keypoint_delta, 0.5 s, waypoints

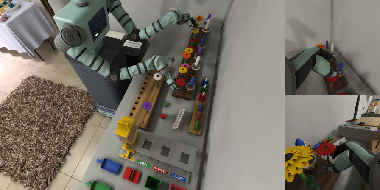R 172 796 579, 71 70 -6, -9 1 -100, 29, tips 13 19 104, 18 60 105, 4 60 105. L 313 639 945, 65 70 -30, -41 0 -91, 29, tips 12 -19 105, 18 -60 106, 3 -60 105. Base. Camera 898, -6 84 54, 100 7 0

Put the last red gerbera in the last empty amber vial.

R480481504501499504500499495t500500500i500500501m500499500 L500500500498500496502500504t500500500i500501500 B500500500
